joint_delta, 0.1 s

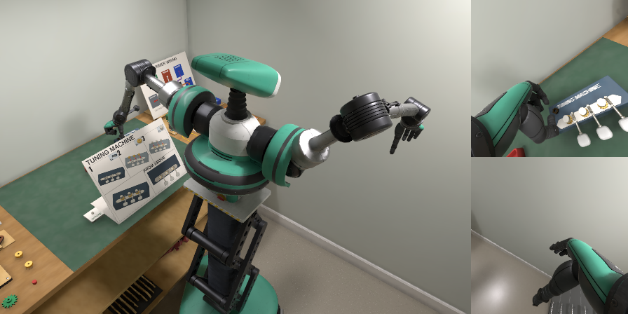R joints 15 147 -28 112 -28 35 163, 391 -451 418, 0 0 -100, 100 0 0, 96, tips 15 -12 123, 21 106 124, 4 106 125, -13 107 122, -28 104 102. L joints -13 106 -76 75 38 -7 148, 53 804 52, -1 -1 -100, 6 -100 1, 13, tips 17 -27 106, 17 -66 108, 6 -44 74, -10 -40 65, -21 -39 59. Torso joints 401. Base. Camera -746 -526 1092, 64 44 -62, 60 -80 5

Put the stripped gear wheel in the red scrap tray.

L478480522478514501486499t500500500i500500500m500500499r500500499l500500500 B500500500
